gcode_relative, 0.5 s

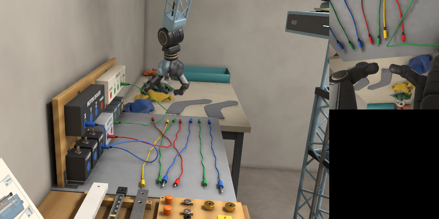R 569 -336 131, -10 -26 -96, 91 -41 2, 23, tips 0 -24 158, 30 123 159, 0 22 160, -30 124 157. Base. Camera 880 1143 529, -18 -94 -30, -98 18 4

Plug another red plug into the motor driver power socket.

G91 G1 X45.5 Y-9.2 Z-52.4 A0.1 B0.0 C1.4 S23.4
